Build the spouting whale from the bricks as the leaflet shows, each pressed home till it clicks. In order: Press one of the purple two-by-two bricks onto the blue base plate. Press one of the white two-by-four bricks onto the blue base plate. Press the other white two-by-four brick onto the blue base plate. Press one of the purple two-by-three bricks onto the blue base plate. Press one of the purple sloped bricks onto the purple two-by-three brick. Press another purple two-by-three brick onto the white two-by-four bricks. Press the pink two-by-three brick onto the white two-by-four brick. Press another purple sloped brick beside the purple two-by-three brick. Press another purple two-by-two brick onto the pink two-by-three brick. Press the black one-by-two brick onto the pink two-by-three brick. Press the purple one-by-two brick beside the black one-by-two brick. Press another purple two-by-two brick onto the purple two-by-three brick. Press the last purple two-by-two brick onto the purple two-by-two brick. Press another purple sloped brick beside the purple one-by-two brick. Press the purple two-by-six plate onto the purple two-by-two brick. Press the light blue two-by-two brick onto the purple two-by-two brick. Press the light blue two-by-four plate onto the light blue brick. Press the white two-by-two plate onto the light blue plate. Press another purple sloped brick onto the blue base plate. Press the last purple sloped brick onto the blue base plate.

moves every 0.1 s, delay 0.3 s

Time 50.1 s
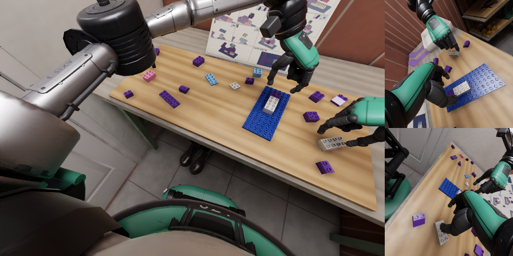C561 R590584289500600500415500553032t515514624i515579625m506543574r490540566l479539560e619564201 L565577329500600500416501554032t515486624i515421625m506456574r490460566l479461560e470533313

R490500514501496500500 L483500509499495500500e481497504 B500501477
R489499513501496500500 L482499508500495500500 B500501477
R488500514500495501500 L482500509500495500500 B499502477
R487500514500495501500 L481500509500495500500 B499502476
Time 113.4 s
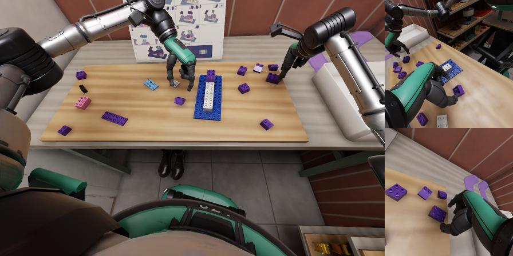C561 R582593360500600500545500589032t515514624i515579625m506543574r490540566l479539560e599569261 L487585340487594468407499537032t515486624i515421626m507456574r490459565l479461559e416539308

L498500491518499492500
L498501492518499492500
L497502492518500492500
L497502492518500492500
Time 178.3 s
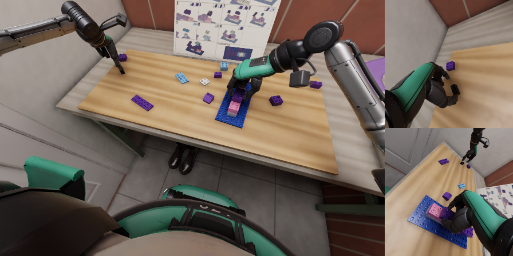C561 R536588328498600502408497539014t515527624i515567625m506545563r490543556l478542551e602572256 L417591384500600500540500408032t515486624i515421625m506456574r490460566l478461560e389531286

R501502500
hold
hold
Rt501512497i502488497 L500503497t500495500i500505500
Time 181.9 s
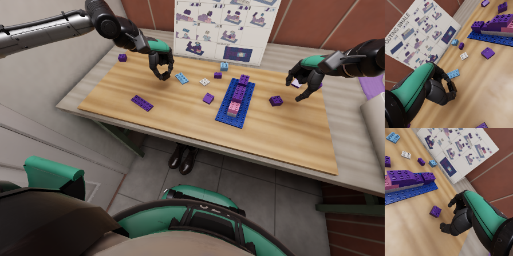C561 R578584329500600500485500599032t516515624i515579625m506543574r490540566l478539560e617566234 L473583353500600500430500428015t515474624i515434625m506455562r490457556l478459551e388530286

L500500500
L507500496500504500500
L520498489500512500500
L530497484500517500500
L534496482500519500500e513496516
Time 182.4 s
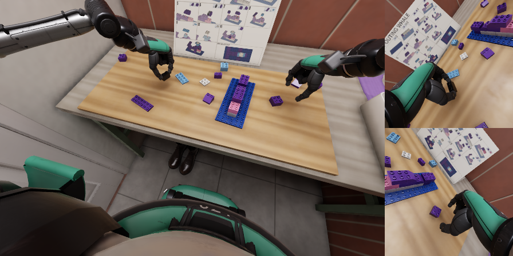C561 R578584329500600500485500599032t516515624i515579625m506543574r490540566l478539560e617566235 L473583353500600500431500428015t515474624i515434625m506455562r490457556l478459551e388530286

L534497482500520500500
L533496482500520500500
L533496482500519499500t501478494
L533496482500519499500
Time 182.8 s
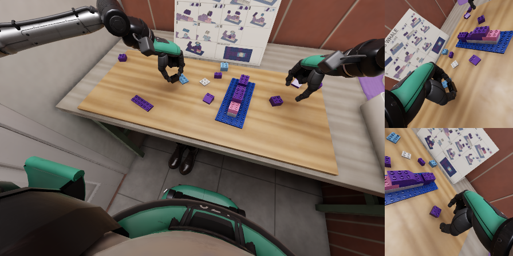C561 R578584329500600500485500599032t516515624i515579625m506543574r490540566l478539560e617566235 L485581347500600500415500447015t515474624i515434625m506455562r490457556l478459551e394529292

L533497482500519500500
L533497482500519500500
L533496483500519500500e524498518
Re502497499 L533496482499519500500e527498518
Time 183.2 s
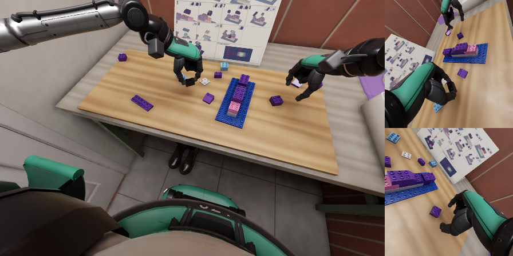C561 R578583329500600500485500599032t516515624i515579625m506543574r490540566l478539560e617566235 L499580340500600500404500473015t515474624i515434625m506455562r490457556l478459551e401529300

L533497482499519500500e528500517
L533497482500520499500e530502516
L533499482500520499500e532503515
L533501482500519500500
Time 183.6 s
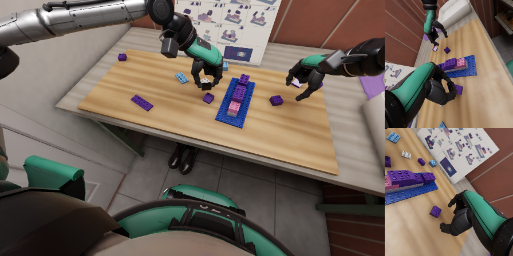C561 R578583329500600500485500599032t516515624i515579625m506543574r490540566l478539560e617565234 L511579333500600500400500497015t515474624i515434625m506455562r490457556l478459551e409529305

L529504484500517500500
L522507488500514499500
L514508493500509499500
L507508496500504500500
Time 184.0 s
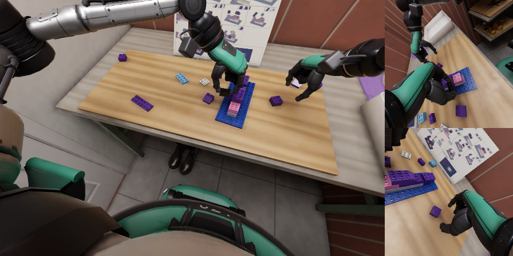C561 R578584329500600500485500599032t516515624i515579625m506543574r490540566l478539560e617565234 L527579325500600500404500528015t515474624i515434625m506455562r490457556l478459551e426531313

L502507499500502500500
L500505499
L500502500
L500502500
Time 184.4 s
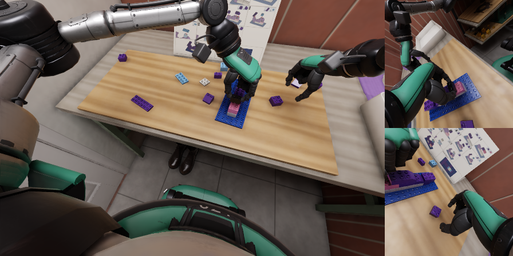C561 R578584329500600500485500599032t516515624i515579625m506543574r490540566l478539560e617565234 L532582323500600500408500538015t515474624i515434625m506455562r490457556l478459551e431533314

hold
hold
L499500500
hold
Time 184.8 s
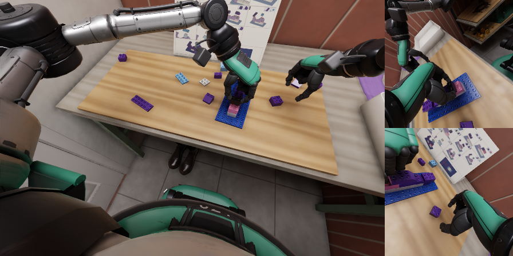C561 R578584329500600500485500599032t516515624i515579625m506543574r490540566l478539560e617565234 L532583323500600500408500539015t515474624i515434625m506455562r490457556l478459551e431534315

hold
hold
L502501500502499501500
L504503501503498501500
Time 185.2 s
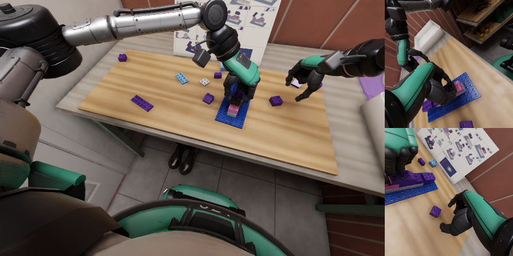C561 R578584329500600500485500599032t516515624i515579625m506543574r490540566l478539560e617565234 L532584323500600500408500539015t515474624i515434625m506455562r490457556l478459551e431534314

L504503501
L501503501
L500504501
L500504500
L500503500
